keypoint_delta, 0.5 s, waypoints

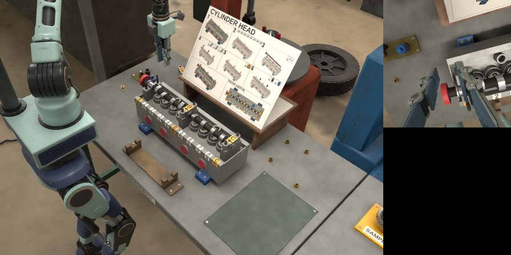R -111 873 1254, 0 100 0, 68 0 -74, 31. Base. Camera 1120, 0 71 70, 100 0 0

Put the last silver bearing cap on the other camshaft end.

R532579610482500478520500522 B500500500
